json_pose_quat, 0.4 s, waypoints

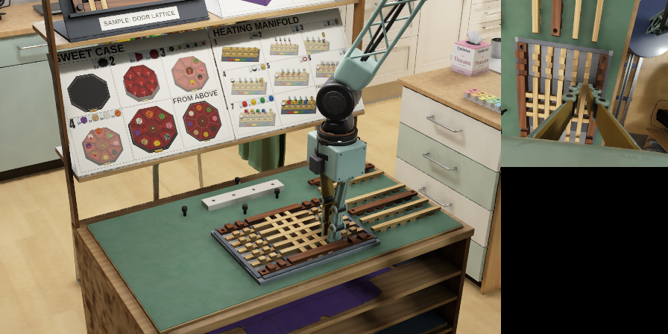R 543 439 53, 0 0 -100, -100 0 0, 11. Base. Camera -620 1306 950, 78 -43 -45, -49 -87 0
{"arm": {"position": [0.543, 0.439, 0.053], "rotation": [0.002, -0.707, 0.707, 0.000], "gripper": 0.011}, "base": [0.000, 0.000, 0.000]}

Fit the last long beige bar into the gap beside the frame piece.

{"arm": {"position": [0.543, 0.439, 0.051], "gripper": 0.026}}
